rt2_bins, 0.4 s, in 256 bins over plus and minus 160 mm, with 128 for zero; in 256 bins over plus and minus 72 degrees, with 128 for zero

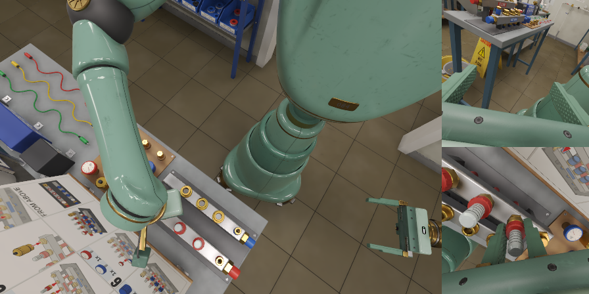R 460 -328 126, 1 0 -100, 47 -88 0, 26. L 326 215 54, 7 -97 -21, -99 -8 6, 110. Base. Camera 485 -210 673, -38 -5 -92, -26 96 6

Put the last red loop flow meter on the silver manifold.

0 128 128 128 128 129 78 252 128 128 128 128 128 128 0 128 128 128
